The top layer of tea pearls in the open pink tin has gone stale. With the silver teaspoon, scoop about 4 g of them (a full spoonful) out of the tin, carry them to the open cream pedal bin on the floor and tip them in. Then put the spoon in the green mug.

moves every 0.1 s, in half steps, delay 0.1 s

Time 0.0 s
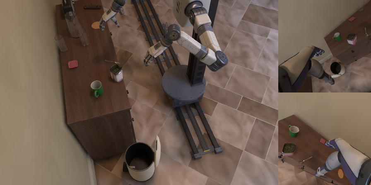C555 R430783584500600500403500475096t515488623i521606624m504606625r487607622l472604602e464754671 L503776500500600500597500525096t515512623i521394624m504394625r487393622l472396602e593775489

hold
B500499503
B500495512
B500490524
B500485536
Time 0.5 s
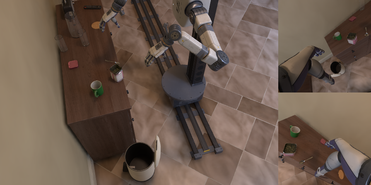C555 R430783581500600500404500473096t515488623i521606624m504606625r487607622l472604602e463754670 L506777499500600500596500527096t515512623i521394624m504394625r487393622l472396602e595775490

B499481547
B498477556
B498473565
B496470571
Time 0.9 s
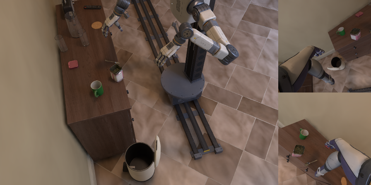C555 R437783569500600500409500460096t515488623i521606624m504606625r487607622l472604602e457754662 L524777498500600500591500540096t515512623i521394624m504394625r487393622l472396602e611775500

B493469575
B492467580
B490468581
B488469580
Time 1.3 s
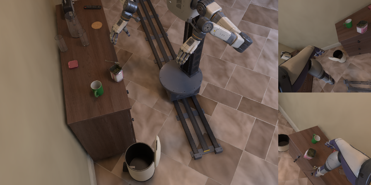C555 R453783553500600500420500440096t515488623i521606624m504606625r487607622l472604602e451754648 L553776504500600500580500560096t515512623i521394624m504394625r487393622l472396602e636775524

B487471576
B486473572
B486476565
B487480557
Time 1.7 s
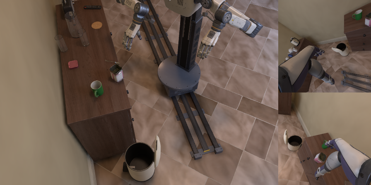C555 R475783542500600500435500424096t515488623i521606624m504606625r487607622l472604602e452754634 L583776516500600500565500576096t515512623i521394624m504394625r487393622l472396602e660775555

B488485548
B491489537
B494492525
B497496513
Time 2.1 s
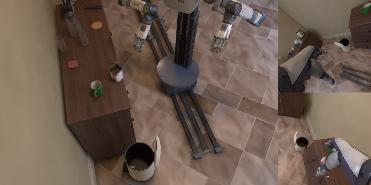C555 R490783538500600500445500416096t515488623i521606624m504606625r487607622l472604602e455754625 L601776526500600500555500584096t515512623i521394624m504394625r487393622l472396602e673775577

hold
hold
hold
hold
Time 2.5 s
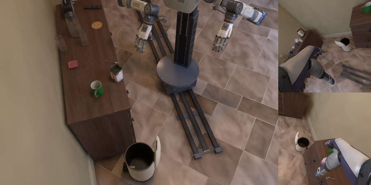C555 R491783537500600500447500415096t515488623i521606624m504606625r487607622l472604602e456754624 L602776527500600500553500585096t515512623i521394624m504394625r487393622l472396602e675775581

hold
hold
hold
hold
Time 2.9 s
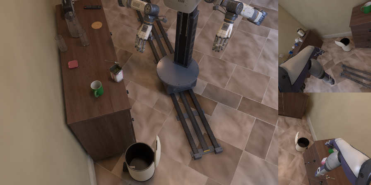C555 R491783537500600500447500415096t515488623i521606624m504606625r487607622l472604602e456754624 L602776527500600500553500585096t515512623i521394624m504394625r487393622l472396602e675775581

hold
hold
Ri499500500m500491500r500498500
Ri497500500m500470494r500475500l501490505
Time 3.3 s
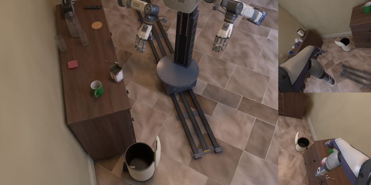C555 R491783537500600500447500415096t515488623i521606624m504604625r487606622l472604602e456754624 L602776527500600500553500585096t515512623i521394624m504394625r487393622l472396602e675775581

Ri495500500m501448474r501445484l504460505
Ri495500500m502450454r502442458l507438483
Rm502471458r502463446l506449456
Rr501488463l503477457
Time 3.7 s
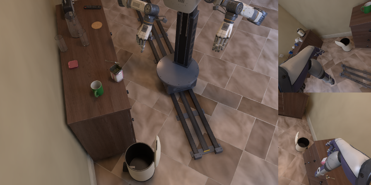C555 R491783537500600500447500415073t515488623i516605624m505547589r489545592l477549597e456754624 L602776527500600500553500585096t515512623i521394624m504394625r487393622l472396602e675775581

Rl500498474
Rm500500498r500501497l500500494
Rm500500499r501500499l501500498
R498500500t500504501i500492501l501501498
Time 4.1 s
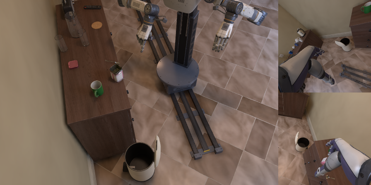C555 R491783537500600500447500415072t515488623i515605624m506544575r490540567l478538562e456754624 L602776527500600500553500585096t515512623i521394624m504394625r487393622l472396602e675775581

R492506504t500512501i500483498r500500499
R483514511t500512501i500484496
R465528520500498500500t500511499i500485486 L498500500
R448540529t500510493i501488485
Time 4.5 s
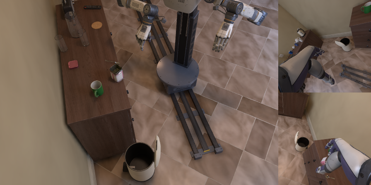C555 R489785539500600500447500415051t515499624i515587621m506544575r490540566l479539560e454755625 L602777527500600500553500585096t515512623i521394624m504394625r487393622l472396602e675775581

R432552540500496500500t500512486i501489489
R425560547498494500500t500511484i501490496
R421564551t501512488i501494499
R419564551498496500500t501512495i501495500
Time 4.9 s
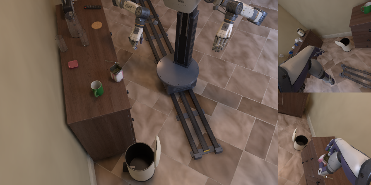C555 R476795547500600499449499414028t516514609i517572608m506544575r490540566l479539560e444761636 L602777527500600500553500585096t515512623i521394624m504394625r487393622l472396602e675775581

R417564549500496500500t500503500i500498499
R417566549500496502500t500506499i502490497m500500498r500500498l500500498
R419566549500496502500t500501499i500499500m500500499r500500501l500499500
R419564549498494500500t501502499m500500501r500500501
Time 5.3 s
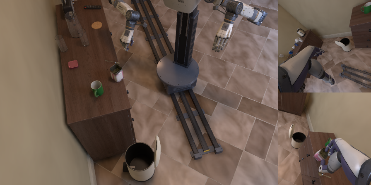C555 R459808557499600498452498412016t516523607i518565606m506544573r490540565l479539559e435768652 L602776527500600500553500585096t515512623i521394624m504394625r487393622l472396602e675775581

R419564551t501501500m500500501l500500501
R419564551500496500500
R419564549500496502500t500501500
R421564547498496502500
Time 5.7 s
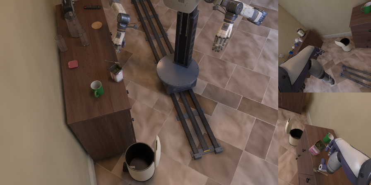C555 R441823568499600498455498411016t517525606i517568607m506544574r490540566l478539560e429774671 L602776527500600500553500585096t515512623i521394624m504394625r487393622l472396602e675775581

R421566547498496500500
R427566545498496500500
R432568542
R438572538500498500500
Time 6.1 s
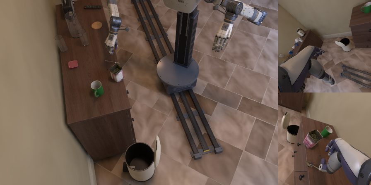C555 R427835576499600497457496410015t517525606i517568607m506544574r490540566l478539560e428776681 L602776527500600500553500585096t515512623i521394624m504394625r487393622l472396602e675775581

R442574536500498500500
R448572531
R448574533
R448572531500498500500
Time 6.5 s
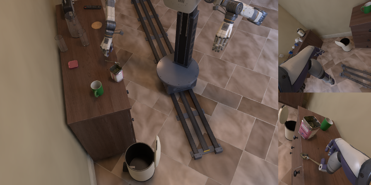C555 R416849583499600497458497409015t517525606i517568607m506544574r490540566l478539560e428779687 L602777527500600500553500585096t515512623i521394624m504394625r487393622l472396602e675775581

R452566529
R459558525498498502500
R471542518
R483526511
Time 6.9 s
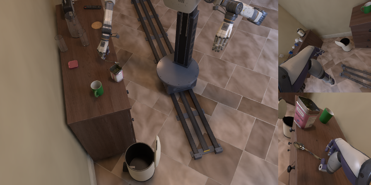C555 R407862589498600496460496409015t517525606i517568607m506544574r490540566l478539560e429783688 L602776527500600500553500585096t515512623i521394624m504394625r487393622l472396602e675775581

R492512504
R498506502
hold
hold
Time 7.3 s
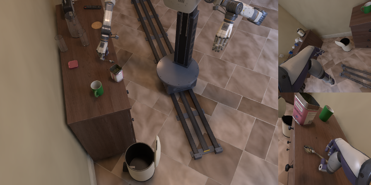C555 R405865590498600496460496409015t517525606i517568607m506544574r490540566l478539560e429784688 L602776527500600500553500585096t515512623i521394624m504394625r487393622l472396602e675775581

hold
R492512504
R485522509
R487522509
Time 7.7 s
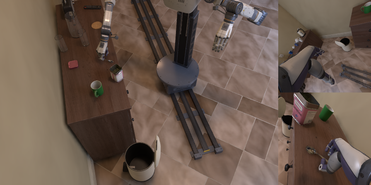C555 R404866591498600496460496409015t517525606i517568607m506544574r490540566l478539560e429784688 L602776527500600500553500585096t515512623i521394624m504394625r487393622l472396602e675775581

R492512504
hold
hold
hold
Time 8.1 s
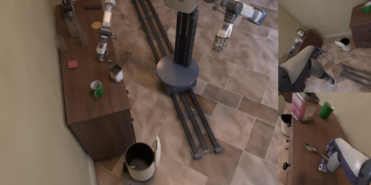C555 R403869591498600496460496409015t517525606i517568607m506544574r490540566l478539560e430785688 L602776527500600500553500585096t515512623i521394624m504394625r487393622l472396602e675775581

hold
R498510500
R496522500
R496528500
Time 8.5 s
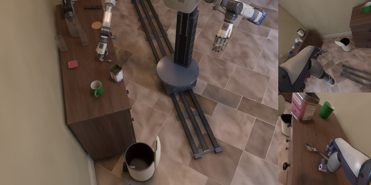C555 R403870591498600496460496409015t517525606i517568607m506544574r490540566l478539560e430786688 L602776527500600500553500585096t515512623i521394624m504394625r487393622l472396602e675775581

R498524498
R500520498
R500514500
R500508500
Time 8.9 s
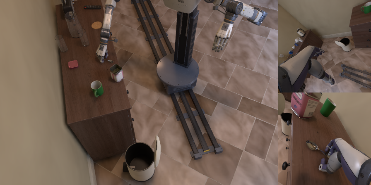C555 R402874591498600496460496409015t517525606i517568607m506544574r490540566l478539560e430788686 L602777527500600500553500585096t515512623i521394624m504394625r487393622l472396602e675775581

hold
hold
hold
R500500500
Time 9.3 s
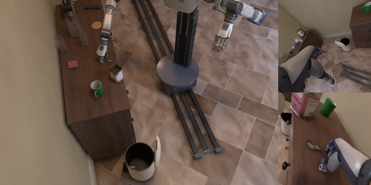C555 R402875591498600496460496409015t517526606i517568607m506544574r490540566l478539560e431788686 L602776527500600500553500585096t515512623i521394624m504394625r487393622l472396602e675775581

R500496502
R500496506t500499501
R503496510
R505500512
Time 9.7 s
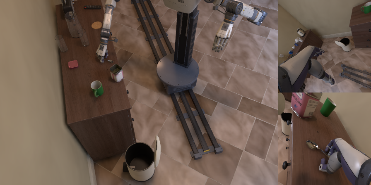C555 R402874592498600496460496409016t517525606i517568607m506544574r490540566l478539560e430788686 L602777527500600500553500585096t515512623i521394624m504394625r487393622l472396602e675775581

R505500512
R505500512
R503500510t500501500
R487500509
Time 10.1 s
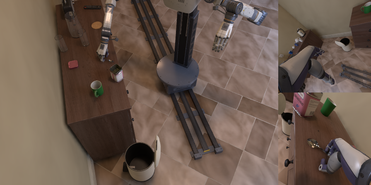C555 R403874594498600496460496409016t517525607i517568607m506544574r490540566l478539560e430788689 L602776527500600500553500585096t515512623i521394624m504394625r487393622l472396602e675775581

R466500506
R454500505
R456502503
R472504502
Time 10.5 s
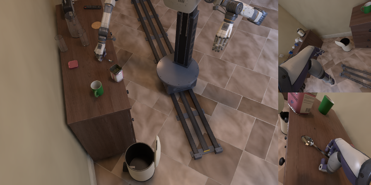C555 R397874596498600496460496409015t517525607i517568607m506544574r490540566l478539560e430787688 L602776527500600500553500585096t515512623i521394624m504394625r487393622l472396602e675775581

R490506501
R500506500
Rt500499500
Rt500499500
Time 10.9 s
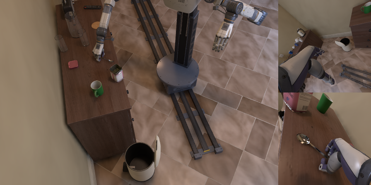C555 R395874596498600496460496409015t517526606i517568607m506544574r490540566l478539560e430787687 L602776527500600500553500585096t515512623i521394624m504394625r487393622l472396602e675775581

hold
hold
Rt500504501i500495500
hold
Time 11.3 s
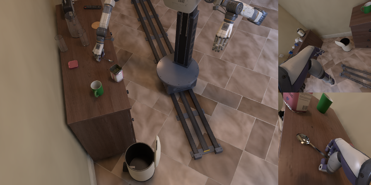C555 R395875596498600496460496409015t517525606i517568607m506544574r490540566l478539560e430787687 L602777527500600500553500585096t515512623i521394624m504394625r487393622l472396602e675775581

Ri501495500
Rt501503500i501495500
Ri501495500
Rt500498500i500495500
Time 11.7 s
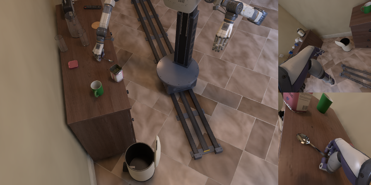C555 R395875596498600496460496409008t517530606i518561608m506544574r490540566l478539560e430787687 L602776527500600500553500585096t515512623i521394624m504394625r487393622l472396602e675775581

Ri500495500
Ri501495500
Rt500498501i501495500
Ri500495500
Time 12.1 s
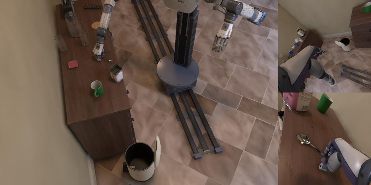C555 R395875596498600496460495409006t517528605i519555608m506544574r490540566l478539560e430787687 L602777527500600500553500585096t515512623i521394624m504394625r487393622l472396602e675775581

Rt500502500i500498499
Rt501508498i501494496m500500498r500500497l501500498
Rt502514495i503489493m500500497l501500497
Rt502515494i503488492m500500497r500500497
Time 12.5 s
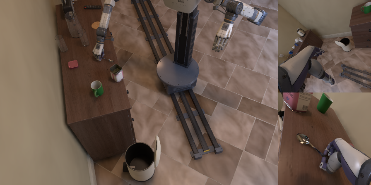C555 R395875596498600496460496409001t517532605i519551606m506543573r490540565l479539559e430787687 L602776527500600500553500585096t515512623i521394624m504394625r487393622l472396602e675775581

Rt502514493i503488494m500500497r500500497l501500497
Rt501513494i502489495m500500497r500500497
Rt501514494i502488494m500500497r500500497l500500498
Rt501514493i503488492m500500497r500500497l500500498
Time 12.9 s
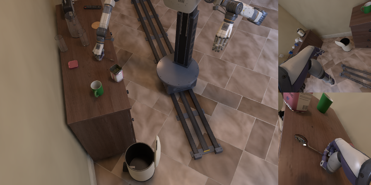C555 R395875596498600496460496409000t518536605i520548606m507543569r490540561l479539555e430787687 L602776527500600500553500585096t515512623i521394624m504394625r487393622l472396602e675775581

R500500500m500500497l500500498
R500494500i503488491m500500497r500501497l500501498
R500484500
R500474500m500501498l500501498
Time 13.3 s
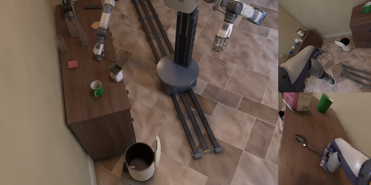C555 R395874596498600496460496409000t518536605i520548606m507544565r490540558l479540553e430787687 L602777527500600500553500585096t515512623i521394624m504394625r487393622l472396602e675775581

R500466500
R500460500m500501498r500501499l500501499
R498454500
R500452500
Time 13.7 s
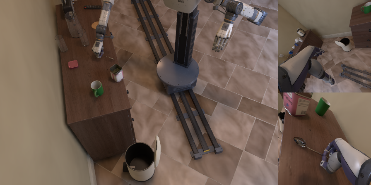C555 R395867596498600496460496409000t518536606i520548606m507545563r490541557l478541551e429784689 L602776527500600500553500585096t515512623i521394624m504394625r487393622l472396602e675775581

R500462500r499502499
hold
R500494500
hold
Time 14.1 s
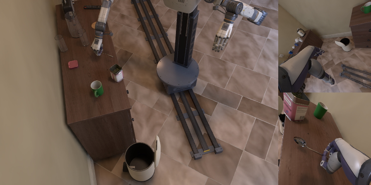C555 R395861596498600496460496409000t518536606i520548606m507545563r490543556l478541551e428781692 L602776527500600500553500585096t515512623i521394624m504394625r487393622l472396602e675775581

hold
R502500500 L502500500 B500501499
B505506491
L502500500 B514515476
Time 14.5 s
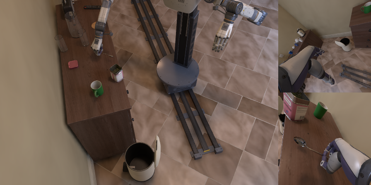C555 R395861597498600496459495409000t518536606i520548606m507545563r490543556l478541551e429781692 L601776527500600500554500584096t515512623i521394624m504394625r487393622l472396602e674775579

B525526459
B532536445
R500504492502500498500 B536544436
B537548432
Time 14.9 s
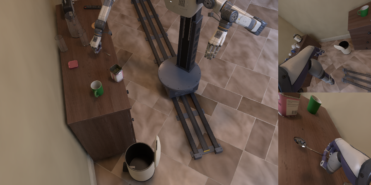C555 R390861604498600496448496415000t518536606i520548606m507545563r490543556l478541551e434781694 L587776508500600500564500577096t515512623i521394624m504394625r487393622l472396602e668775557

B535550432
B529547437
B521539449
B514529462
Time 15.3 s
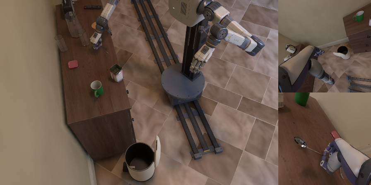C555 R389861615498600497433496426000t518536606i520548606m507545563r490543556l478541551e450781695 L564777484500600500578500563096t515512623i521394624m504394625r487393622l472396602e652775516

B507516479
hold
hold
hold
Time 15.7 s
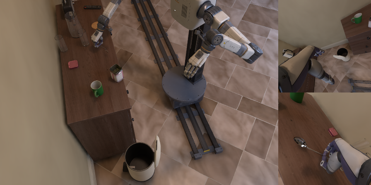C555 R390861619497600497429496430000t518536606i520548606m507545563r490543556l478541551e457781696 L558777478500600500581500559096t515512623i521394624m504394625r487393622l472396602e645775502

hold
R500500496
hold
hold
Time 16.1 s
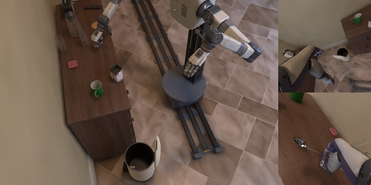C555 R390861619497600497429496430000t518536606i520548606m507545563r490543556l478541551e456781696 L558777479500600500581500559096t515512623i521394624m504394625r487393622l472396602e645775502

hold
R504496500500504498500
R510490493500512494500
R517478487499522490500t502515491i503488492
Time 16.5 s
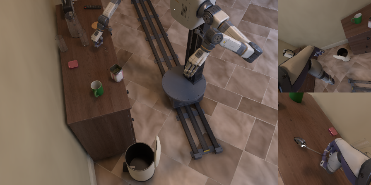C555 R391860619499600497426497432000t518536606i520548606m507545563r490543556l478541551e456780696 L558776479500600500581500559096t515512623i521394624m504394625r487393622l472396602e645775502

R525470482501532486500
R535460480501542482500
R541456475501548478500
R544454473501550476500
